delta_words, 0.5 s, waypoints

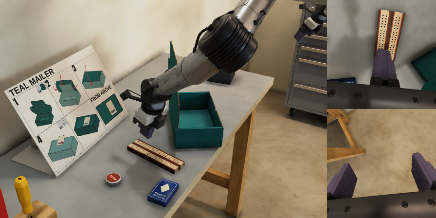R 694 627 1806, -33 87 36, 72 -1 70, 94. L -49 678 1011, -19 97 17, 66 0 75, 0. Base. Camera 778, 0 50 86, 100 -1 0

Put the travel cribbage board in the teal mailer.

R away 1 L left 12 down 46 away 33 ccw 2 open 56 B500500500
